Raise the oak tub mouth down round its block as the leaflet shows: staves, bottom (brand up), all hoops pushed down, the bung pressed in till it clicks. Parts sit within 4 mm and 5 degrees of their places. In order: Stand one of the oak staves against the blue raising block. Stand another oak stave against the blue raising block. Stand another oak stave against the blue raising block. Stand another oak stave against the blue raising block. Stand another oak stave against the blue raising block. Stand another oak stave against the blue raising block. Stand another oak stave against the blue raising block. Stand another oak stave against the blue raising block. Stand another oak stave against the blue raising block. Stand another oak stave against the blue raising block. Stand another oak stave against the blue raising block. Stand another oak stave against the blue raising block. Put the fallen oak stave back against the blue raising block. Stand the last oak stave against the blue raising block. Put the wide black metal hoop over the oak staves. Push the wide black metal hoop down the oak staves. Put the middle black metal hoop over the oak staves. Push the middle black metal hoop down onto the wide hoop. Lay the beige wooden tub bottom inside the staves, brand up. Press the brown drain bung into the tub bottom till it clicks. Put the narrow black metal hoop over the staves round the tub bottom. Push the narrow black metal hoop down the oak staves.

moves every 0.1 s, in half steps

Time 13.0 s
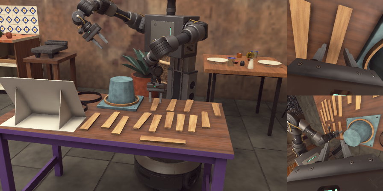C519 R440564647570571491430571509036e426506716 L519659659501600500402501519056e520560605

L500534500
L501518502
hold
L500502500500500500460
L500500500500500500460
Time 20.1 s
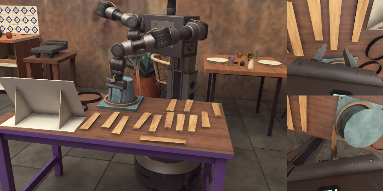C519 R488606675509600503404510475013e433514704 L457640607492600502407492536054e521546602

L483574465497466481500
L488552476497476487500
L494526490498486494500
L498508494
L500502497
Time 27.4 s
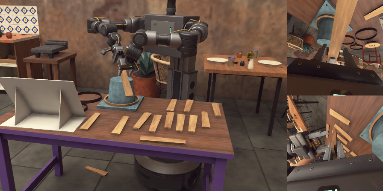C519 R467596630527570434473571565013e412541726 L471601620473573563407499463054e552546583

R510504515505490512500 L541550452467522504500
R520508530511480519500 L548588451456530504500
R532514547519466531500 L554610452450534503500
R541520560525456539500e534432453 L555612451448538500500
R546522569528450539500e542428448 L557612449449540496500
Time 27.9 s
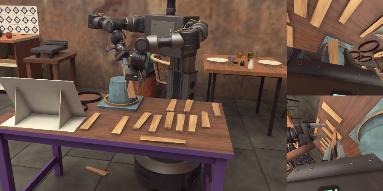C519 R473600639524583450444554563013e416531719 L484623607485592537401487492057e555545583

R545520572530446538500 L557608449451540495500
R547520573531442534500 L554606452454540492500
R544518570533442530500 L545592457460536490500
R541518567532446522500 L534566469471526491500
R538514560528452518500 L520538480482516494500
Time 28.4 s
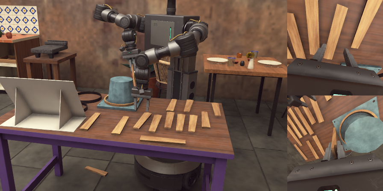C519 R485605657514598485408518535013e430518705 L496647595499600505404497528057e551551584

R526508543520466512500 L508516494490508498500
R514504522512480505500 L502504499496502498500
R505502509
hold
hold
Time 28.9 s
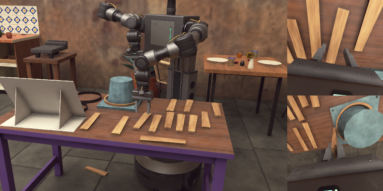C519 R488606663510599498403511520013e436516700 L497649594500600500405500531057e550552585

hold
hold
hold
R496502501 L500506500
R490504503 L500514500
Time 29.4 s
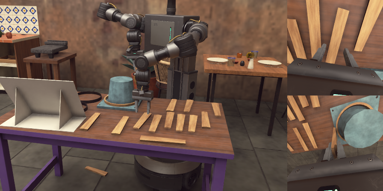C519 R488606663510599498403511520013e435517701 L497650594500600500405500531057e550552585

R481512506 L501532502
R474518506500498500500 L500546500
R472520508 L500554500498500501500
R475518505499500498500 L499548498
R487520503 L500530500
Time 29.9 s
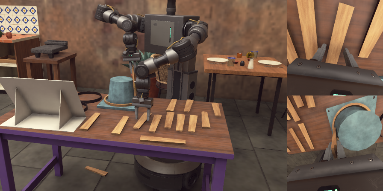C519 R482611665511599497403511519013e431520704 L497661594500600500405500531057e549560587

R494524502 L500512500
R498520501
R500512500
R500506500 L501500502
R500502500502500499513 L501500502500500500460
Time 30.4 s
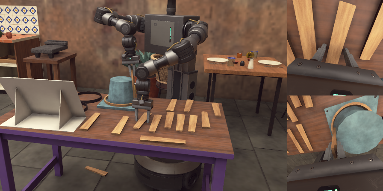C519 R481615665511599497403512519013e430524703 L497663594500600500405500531057e549561587

L500500500500500500460
R500500500500500500500 L500500500500500500460
L500500500500500500460
L500496500
L500480500e499480496
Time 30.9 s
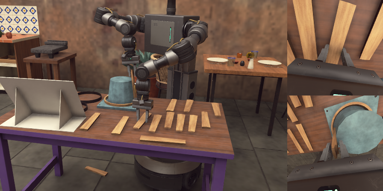C519 R481615665512599498403512519026e430524703 L498663594500600500405500531039e549561587

L498458501500502500500
R501496502 L495436510504512505500
R500490503 L488424520508522509500
R498470501 L480432535513540515500
R496442501e500452516 L472448550518554521500
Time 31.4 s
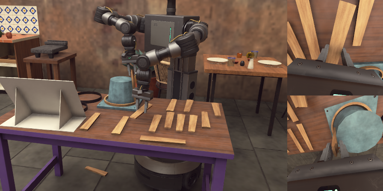C519 R481612665512599497403512519026e430522704 L495647598494600505412492547039e553551584

R493408501e504426526 L467456557519564528500
R493384501499502498500e503414537 L466454558517566535500
R486390499497508497500 L466454558512566539500
R479414494495516494500 L465454561511564541500
R470450486492524491500 L465454561509564545500
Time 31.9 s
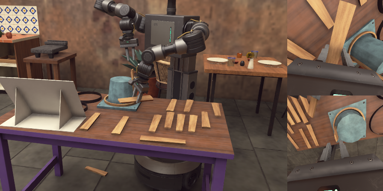C519 R478587665513599494404514525026e429504714 L486636613474592528459463584039e560548581

R464476483490528488500 L463452558506562547500
R463490481490530485500 L464454557503558550500
R463492481490530485500 L466452558501556554500
R464494483490530485500 L467450560498554557500e519512497
R466492482490530482510 L467450560495550559500e512510498
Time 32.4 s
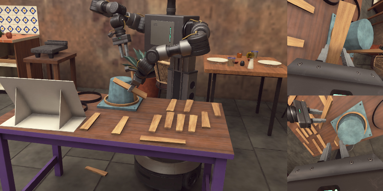C519 R469583660522596481417529547026e419508725 L477623629455575549526459587039e566550580

R465494480490530482500 L466450558494546561500
R463494481493528482500 L469452556492544562500
R469492485493526482500 L472454550490538559500
R473492486493524485500 L475460545490530553500
R482496491495516491500 L483472533494520536500
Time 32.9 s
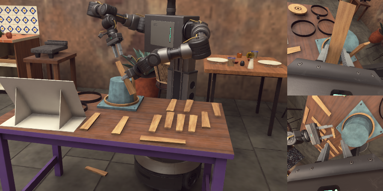C519 R460581655530589467437545563036e412516734 L469611643442552563570493571039e567555580

R490498495498508494500 L490484516498510520500
L497494505499504508500
hold
hold
hold
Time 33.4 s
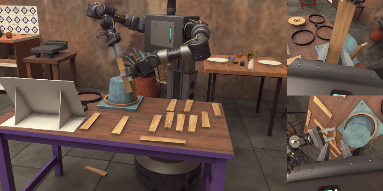C519 R459581654532588465440547565036e411517735 L468609645440547565574500567039e567556580

R502504499
R505512496
R509528489
R515542484
R518548482
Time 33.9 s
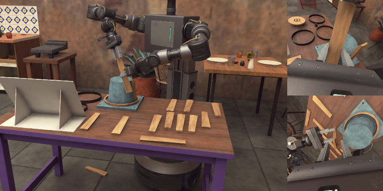C519 R461586652532588465440547565036e412520732 L468609645440547565574500567039e567556580

R517548483499502498500e503524479
R511534488e504518483
R506518495
R504506499498500501500
R503502500498500501464
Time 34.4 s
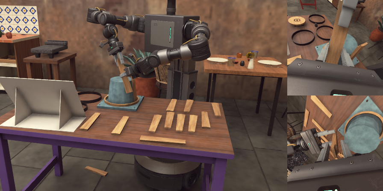C519 R463594650532588464441548565036e412525728 L468609645440547565574500567039e567556580

hold
hold
hold
hold
hold
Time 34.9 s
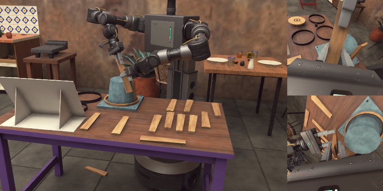C519 R464594650531588464441548565014e412525728 L468609645440547565574500567039e567556580

R500498500
hold
L500500500500500500515
hold
hold
hold
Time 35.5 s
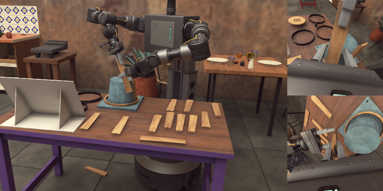C519 R463594650531588464440548565013e412525728 L468609645440547565574500567054e567556580

L503498497
L514490486
L525482471502498499500
R501500502 L529484460502494490500
R507502502503498503500 L525496450505488478500
